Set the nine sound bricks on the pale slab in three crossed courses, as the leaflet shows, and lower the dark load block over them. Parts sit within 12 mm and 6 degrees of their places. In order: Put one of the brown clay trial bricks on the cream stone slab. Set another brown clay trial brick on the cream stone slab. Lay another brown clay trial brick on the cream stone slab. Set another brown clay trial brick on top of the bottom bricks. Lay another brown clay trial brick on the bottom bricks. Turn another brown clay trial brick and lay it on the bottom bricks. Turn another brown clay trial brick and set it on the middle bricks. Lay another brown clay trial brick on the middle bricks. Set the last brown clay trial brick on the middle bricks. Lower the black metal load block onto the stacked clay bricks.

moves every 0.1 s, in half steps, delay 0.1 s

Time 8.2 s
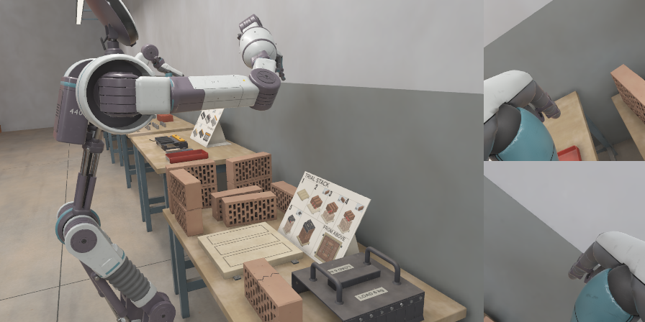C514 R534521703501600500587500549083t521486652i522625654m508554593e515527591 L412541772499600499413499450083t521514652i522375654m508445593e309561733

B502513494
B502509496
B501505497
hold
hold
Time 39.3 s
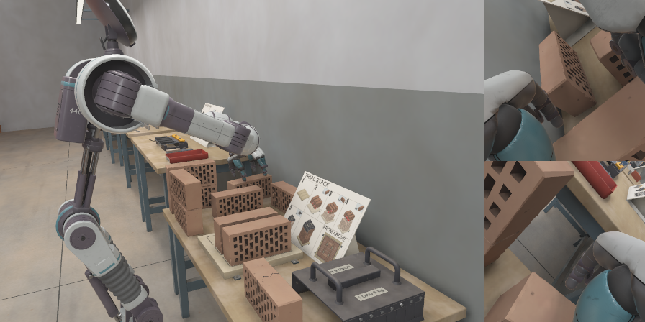C514 R490654748516598511446499584051t522509653i521607655m508554593e487573614 L519655767517598511446500584052t521492653i522393654m509445593e409563734

R501526502499500498500 L500530500
R497528499 L497530499501500502500
R499526498 L500528500
R502524499 L502524499
R500516500 L500516500
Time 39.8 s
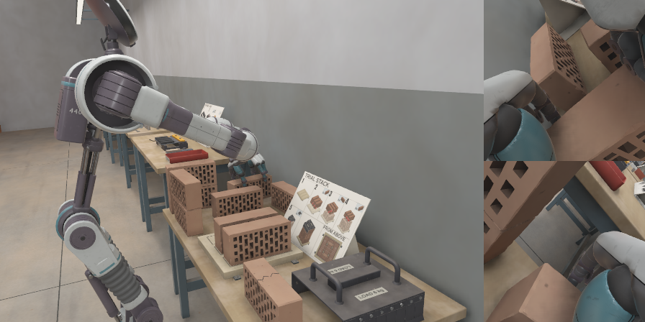C514 R490661748517598511446500584051t522509653i521607655m508554593e483577616 L519663768517598511446500584052t521492653i522393654m509445593e413568729

hold
hold
L500500500
hold
hold
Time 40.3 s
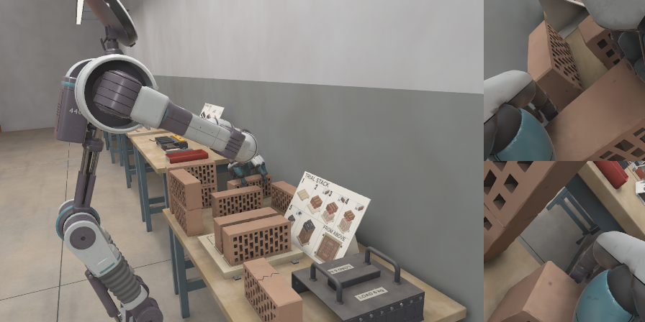C514 R490662748517598511446500584051t522509653i521607655m508554593e482578616 L519664767516598511446500584052t521492653i522393654m509445593e415569728

R502500499t500502500i500499500 Lt500499500i500503500
Rt500505500i500496500 Lt500495500i500506500
Rt500505500
Rt500505500i500496500 Lt500495500i500501500
Rt500501500i500500499 L498500501t500496500
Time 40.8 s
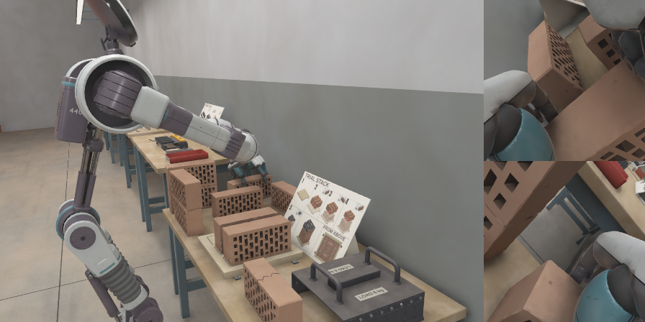C514 R490662748517598511446500584047t521512653i521605655m508554593e482578616 L519664767516598511446499584047t521488653i521396654m509445593e415569728

Rt500513499i501487499m500500498 Lt500495500i500507500
Rt502527497i503474497m500499496 Lt501482499i502521499m500500497
Rt502536494i504465495 Lt502470495i504535495m500501496
R500498500m500500496 L500498500t503465494i505537494
R500490500t503538492i505463493m500500496 L498490501t503464493i505538493m500500496
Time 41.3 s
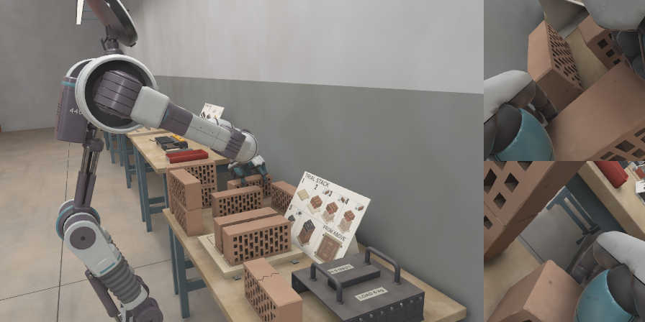C514 R490662748517598511446500584043t521515653i521602654m508553589e482578616 L519664767516598511446499584043t521485653i521397655m509446590e415569728

R500478500m500500496 L499478498m500500496
R499458498t502537493m500500496 L498460496m500500496
R497434495e534468483 L498434492m500500496
R495408487i503463493m500500496e545454474 L497404486e453452544
R492384480e552450469 L494382476m500500496e451446545
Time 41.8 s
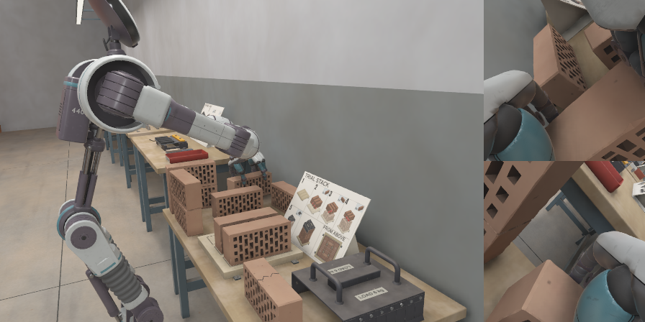C514 R491656748517598510446501584043t522515653i523602655m508554583e486576614 L519657767516598511446499584043t523485654i522398655m509446584e409566733

R492374475m500501497e553448464 L491378469e449446544
R493374472501502502500e553444464 L492378468499502498500m500499497e453446540
R493380472e550444465 L492382466e461446534
R493378472m500501499e545442470 L492380468e467448528
R493374472e540440473 L492378468498502501500e474448524
